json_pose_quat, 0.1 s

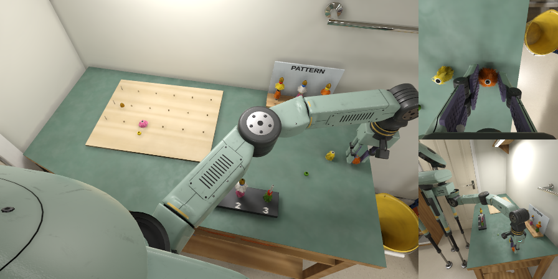R 689 -500 36, 0 0 -100, 0 -100 0, 29. Base. Camera 178 -151 738, 56 15 -82, 22 -97 -2
{"arm": {"position": [0.689, -0.500, 0.036], "rotation": [0.000, 1.000, 0.002, 0.001], "gripper": 0.029}, "base": [0.000, 0.000, 0.000]}

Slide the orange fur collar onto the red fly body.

{"arm": {"position": [0.673, -0.479, 0.070], "rotation": [0.000, 1.000, 0.002, 0.000], "gripper": 0.000}}
